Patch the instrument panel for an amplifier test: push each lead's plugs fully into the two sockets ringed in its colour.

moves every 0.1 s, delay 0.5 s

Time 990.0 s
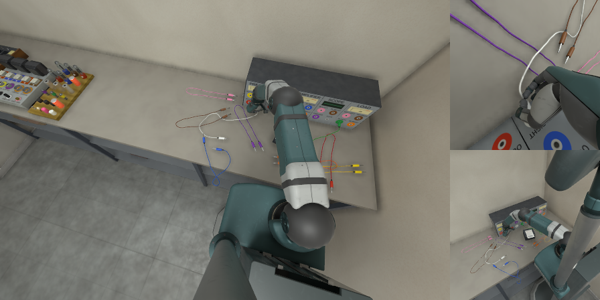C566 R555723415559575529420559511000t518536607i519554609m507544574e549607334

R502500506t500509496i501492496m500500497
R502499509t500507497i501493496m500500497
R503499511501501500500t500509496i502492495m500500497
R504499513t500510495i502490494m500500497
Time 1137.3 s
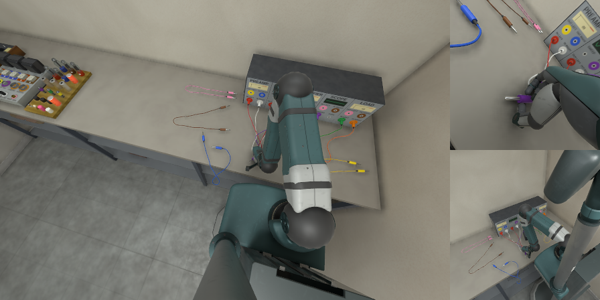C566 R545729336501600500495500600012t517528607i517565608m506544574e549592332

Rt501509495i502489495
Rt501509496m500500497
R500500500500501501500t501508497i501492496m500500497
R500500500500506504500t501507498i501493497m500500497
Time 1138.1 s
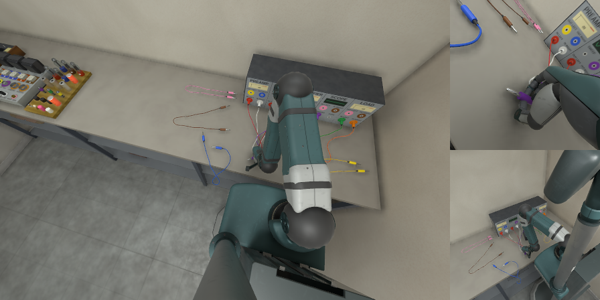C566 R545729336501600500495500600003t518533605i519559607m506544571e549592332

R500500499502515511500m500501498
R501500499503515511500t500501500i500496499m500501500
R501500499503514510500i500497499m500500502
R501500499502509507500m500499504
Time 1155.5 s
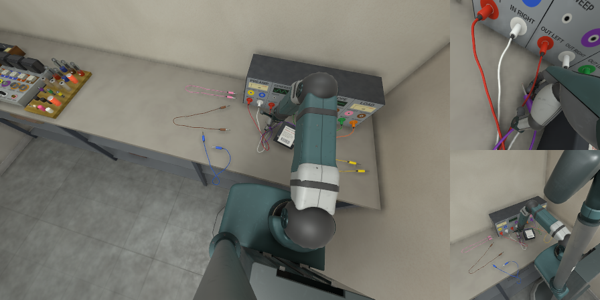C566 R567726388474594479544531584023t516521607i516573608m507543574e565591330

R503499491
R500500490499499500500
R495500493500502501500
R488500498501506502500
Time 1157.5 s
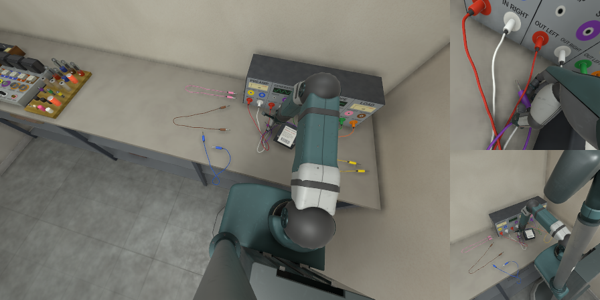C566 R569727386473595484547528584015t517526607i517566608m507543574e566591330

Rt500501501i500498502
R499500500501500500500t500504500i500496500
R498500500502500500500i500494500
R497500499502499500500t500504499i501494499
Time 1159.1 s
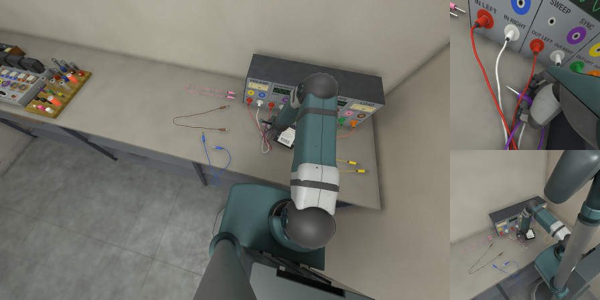C566 R567728387475597502548511587001t517535604i520559607m507543570e565591330

R515481504498516508500t503515492i503483491m500501497
R512480506499515508500
R508485505499510505500
hold
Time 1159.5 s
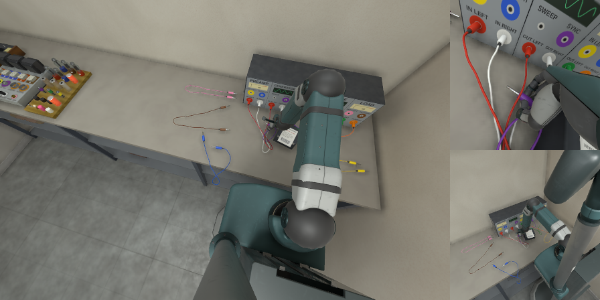C566 R571722386474597503551511585001t516535605i518559608m507543567e567586329

Rt503516491i502483489
R500500500500500500500
hold
hold
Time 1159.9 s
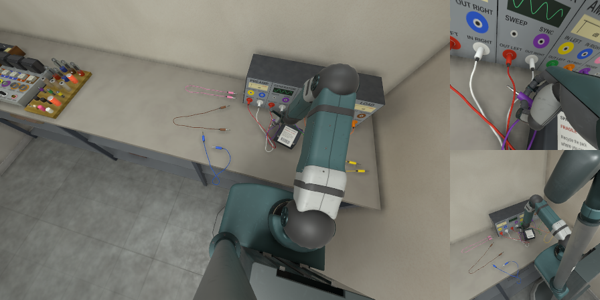C566 R577713389464593508568520571001t516535605i520558608m507544563e570579325

R501498500500495497500
R501496501499489494500
R501494502499485492500
R501494502499484491500
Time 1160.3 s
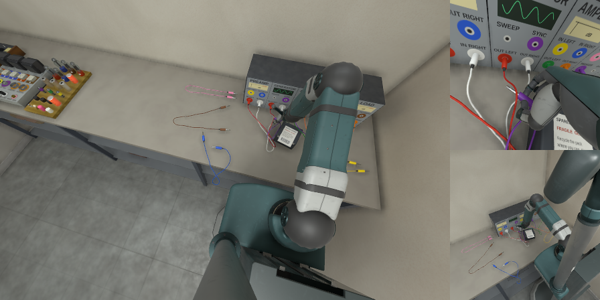C566 R577712389463593508568521570001t516535606i519558608m507544563e570579325

R501494502500485491500
R502494501500485491500
R503495501499485491500
R503496500499485491500
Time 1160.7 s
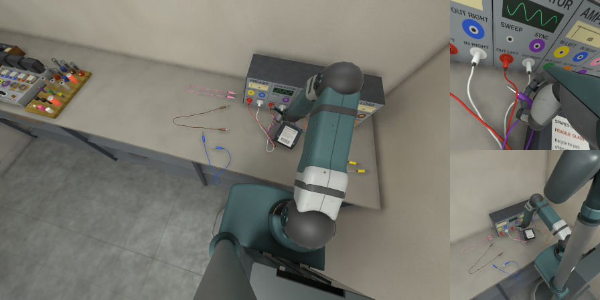C566 R577711389468595504562518576002t516535606i519558608m507544563e570578325

R503497500499485491500
R503497500499485490500
R504497501499485490500
R504497500499485490500
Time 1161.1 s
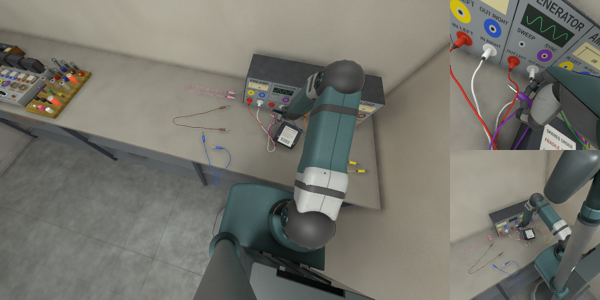C566 R578709389481598498546511588002t517535606i519558608m507544563e570577324

R504498500499486491500
R503498500499486491500
R502499500499490493500
hold
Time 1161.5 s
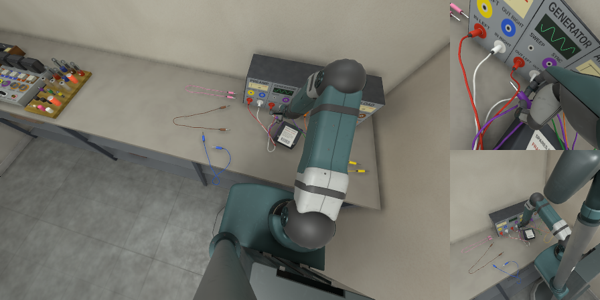C566 R580709389493600494529508595002t519534606i519558608m507544563e569576324

hold
hold
hold
hold
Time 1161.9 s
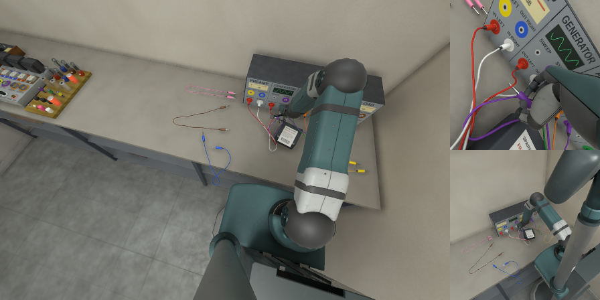C566 R582708389509599493510506599002t518534606i519558608m507544563e569576324

hold
R506498499500501500500
R511496499500502500500
R513495499500503500500
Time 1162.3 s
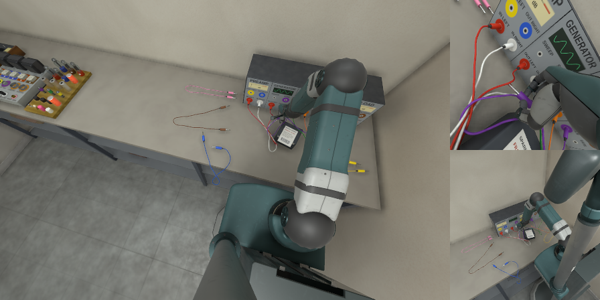C566 R582708389511599493506506600002t518534606i519558608m507544563e569575324

R513495499
R509497499500501500500
hold
R500499500500500500500
R500499500
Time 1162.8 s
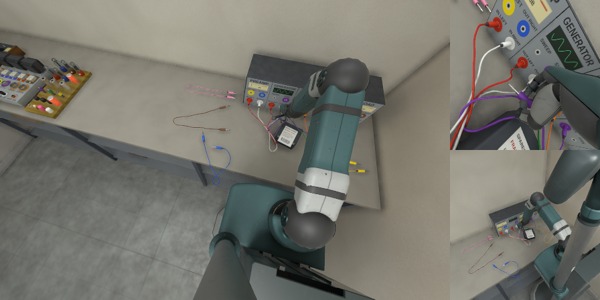C566 R585707389511599493508506600002t518534606i519558608m507544563e570575323

R501499499
R503497492500501500500
R504494484500502500500
R505493480500502500500
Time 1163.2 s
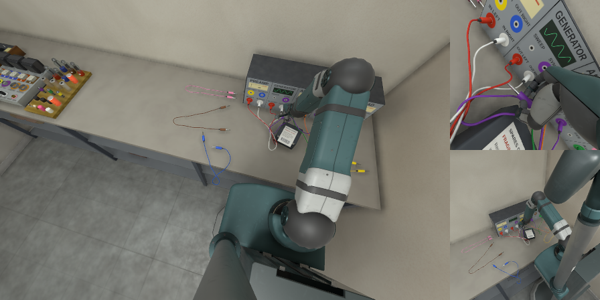C566 R588706388511599493510506599002t518534606i519558608m507544563e572574322

R505494481500502500500
R504496489
R502498496
R501499499
hold
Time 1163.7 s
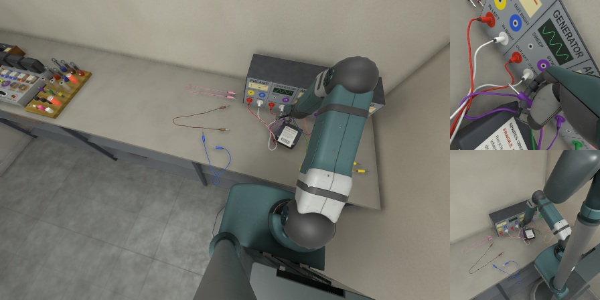C566 R589704385511599493511506599002t518534606i519558608m507544563e572572321

hold
R500498500503496496500
R499497500507492492500
R499496500509490490500
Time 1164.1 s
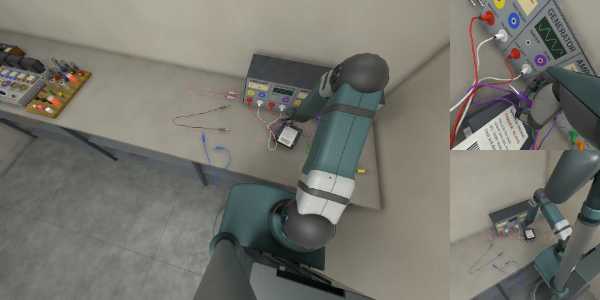C566 R590703380511599493513506599002t517535606i519558608m507544563e573569319

R499497499509490489500
R499497499509490488500
R499497500510491488500
R499497500509491488500
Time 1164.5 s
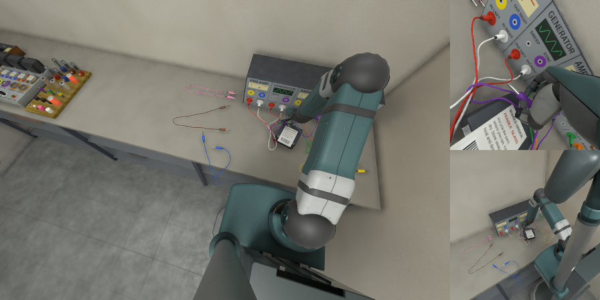C566 R590702380515599496509503600002t517534606i519558608m507544563e573569318

R499498499509492488500
R499498499509492488500
R499498500509493488500
R499498500509493487500
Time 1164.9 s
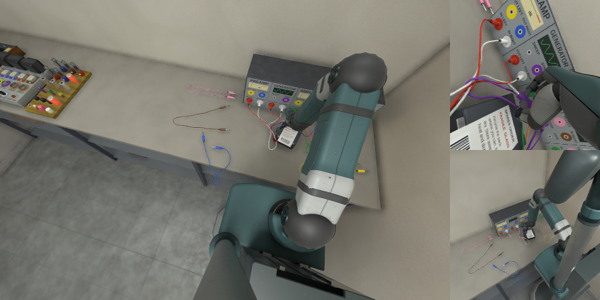C566 R590701381530595513494489599002t517534606i519558608m507544563e572569319

R499498500508493487500
R499499500505496492500
hold
hold
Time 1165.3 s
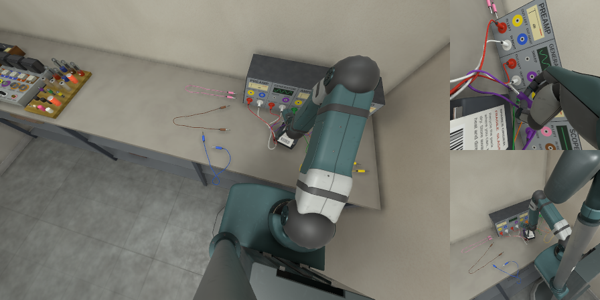C566 R591699381544585529480478595002t517535606i519558608m507544563e572572321

hold
R501496500498504507500
R502492501497507513500
R502490501497509516500
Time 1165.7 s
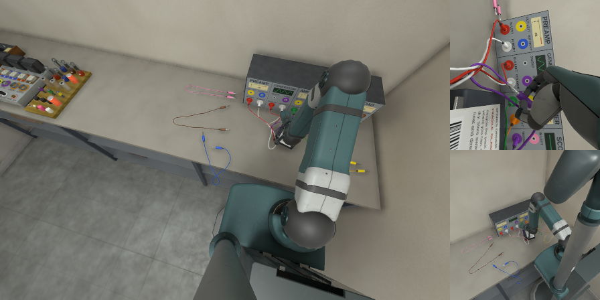C566 R590698382552575540469473591002t517535606i519558608m507544563e572576323

R502491501497510517500
R502491501496510517500
R502491501496511516500
R502491501496511515500
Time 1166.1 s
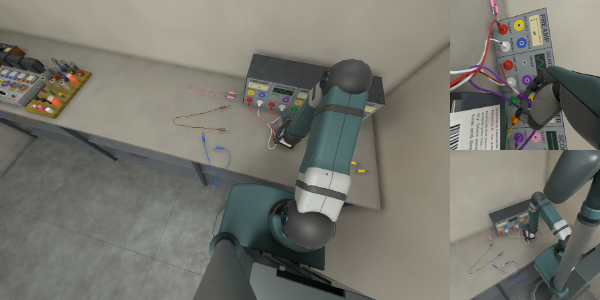C566 R591697382549579537474472593002t517535606i519558608m507544563e572575323

R502492502496511515500
R502492504496512515500
R501493505497512515500
R500494506497512515500
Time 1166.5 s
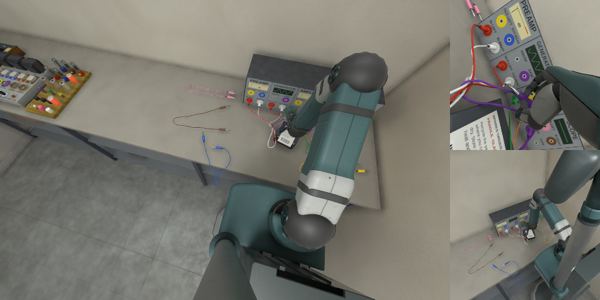C566 R591694382531592526497474596002t517535606i519558608m507544563e572567318

R500496506496512514500
R500498508496513514500
R500499508496513514500
R500500508496513513500
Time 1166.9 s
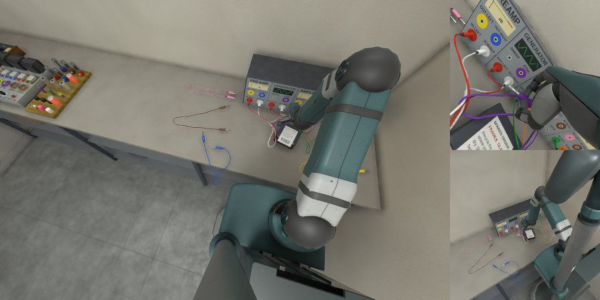C566 R591691383516597518516480597002t517535606i519558608m507544563e572563315

R500501507496513513500
R499502507495514513500
R499502507495514512500
R499502507495514512500
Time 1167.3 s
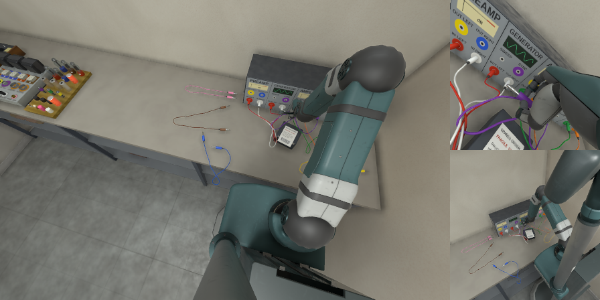C566 R590690386495599510540492591002t517535606i519558608m507544563e572562314

R500503507496515511500
R500503507496515511500
R500502507495515511500
R499503507494515510500
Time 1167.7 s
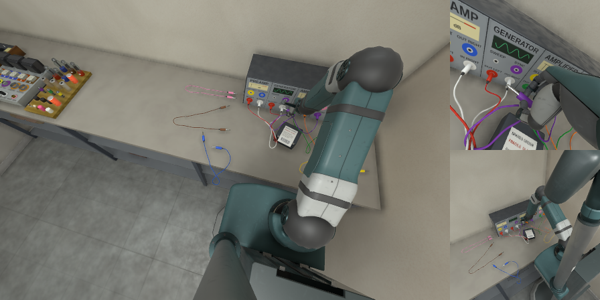C566 R589691389478597507557507582002t517535606i519558608m507544563e573563315

R499503506494516510500
R500503506495516509500
R500504506495516509500
R500504506494516508500
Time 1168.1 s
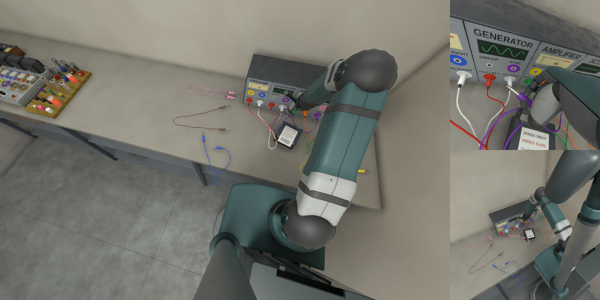C566 R588692391465594506570521568002t516535606i519558608m507544563e573565316

R499504506494516508500
R499504506494517507500
R500504506494517507500
R500505506493517506500
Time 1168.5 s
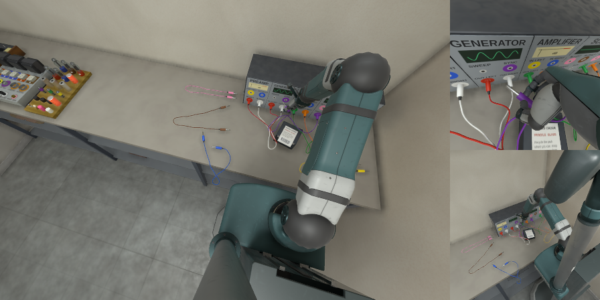C566 R587693394454588509579537548002t516535606i519558608m507544563e573568318

R500505506493517506500
R500506505493517505500
R501507506493516505500
R502512508495511503500
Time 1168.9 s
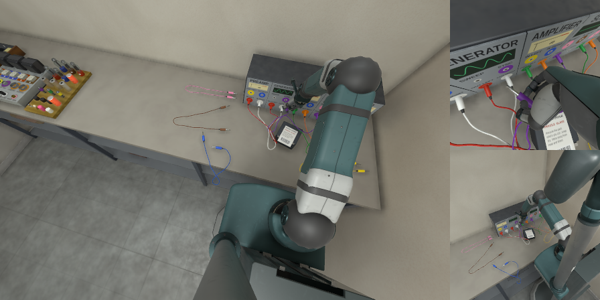C566 R586694397447584513583549525002t516535606i519558608m507544563e573572321

R503516510498506501500
R502511507
R501504503
hold
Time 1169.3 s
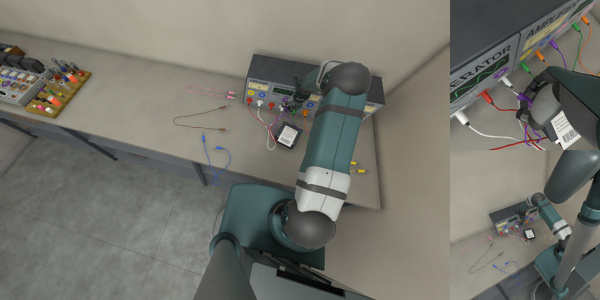C566 R586697400443580519581558495002t516535606i519558608m507544563e574580324

R500500500500500500500
hold
hold
R500500500503503500500
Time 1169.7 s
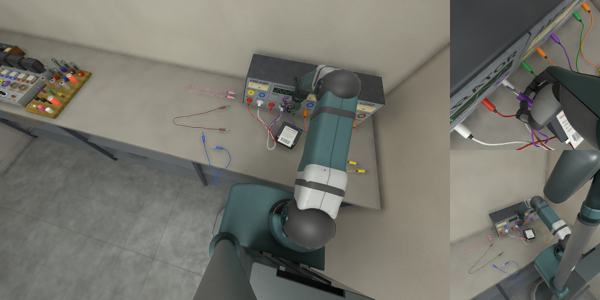C566 R587702403443580520580559490001t516535606i519558608m507544563e574585326

R500500501505505499500
R500500501506506499500
R500501501506507499500
R500501502507507500500
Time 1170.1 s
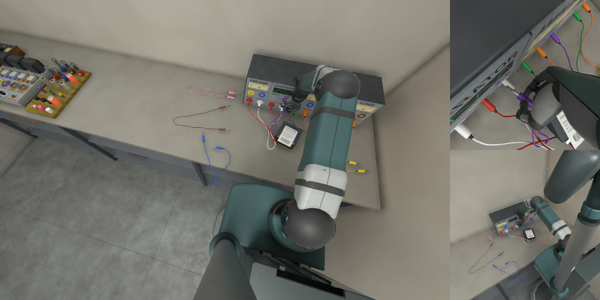C566 R587702403443580520580559490001t516535606i519558608m507544563e574586327

R500501503506506500500t504517491m500501500
R501500505504503500500
R502500508
R502500508
